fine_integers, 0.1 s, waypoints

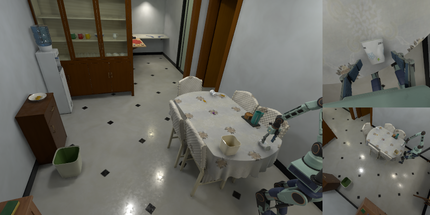R 419 -42 855, -1 1 -100, -18 -98 -1, 103. Base. Camera -307 1501 2031, 76 -35 -55, -38 -92 6
41937,-4198,85514,-31207,2762,111,10343,0,0,0

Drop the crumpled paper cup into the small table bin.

41917,-4070,81707,-31219,2762,61,10344,-38,1,-2
